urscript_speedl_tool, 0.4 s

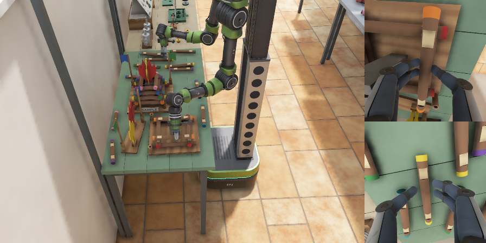R -184 1330 2054, -1 100 -9, -6 -10 -99, 30, tips 0 -25 146, 12 23 146, -12 23 147. L -81 1296 1185, 0 99 11, 3 11 -99, 18, tips 0 18 144, 12 -17 146, -12 -17 146. Base. Camera 2203, -3 71 71, 100 4 0

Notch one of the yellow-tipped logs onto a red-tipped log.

speedl(in_tool([-0.002, -0.003, 0.037, -0.02, 0.02, 0.00]), a=5) # right
rq_move(194) # right
set_thumb([0.000, 0.000, 0.000]) # right
set_index([0.000, 0.000, 0.000]) # right
set_middle([0.000, 0.000, 0.000]) # right
speedl(in_tool([0.001, -0.006, 0.028, 0.01, -0.03, -0.04]), a=5) # left
rq_move(248) # left
set_thumb([0.000, 0.000, 0.000]) # left
set_index([0.000, 0.000, 0.000]) # left
set_middle([0.000, 0.000, 0.000]) # left
set_base([0.000, 0.000, 0.000])
